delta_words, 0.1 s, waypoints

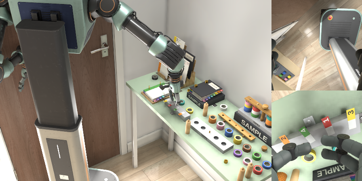R 198 1137 1470, 7 100 5, -22 -3 97, 14, tips 0 -17 129, 12 14 130, -12 14 130. L -579 1067 1505, -1 100 0, 98 1 -20, 126, tips 0 75 145, 12 -74 147, -12 -74 147. Base. Camera 1206, -1 58 81, 100 2 0

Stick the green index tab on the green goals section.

R right 4 down 4 near 16 cw 1 tipright 1 open 1t500499501i500501500m500501500 L right 0 B500500500
